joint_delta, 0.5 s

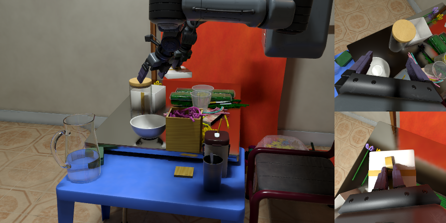R joints 86 75 -106 101 -60 -39 -15, 498 -547 655, 38 -44 -81, -79 -61 -4, 17. L joints 96 25 -105 112 -48 -27 -50, 508 -30 732, 48 -39 -79, -63 -78 0, 94. Torso joints 169. Base. Camera 172 1297 1105, 19 -92 -36, -98 -20 -1

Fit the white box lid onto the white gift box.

R523474501580561505368493 B500500500
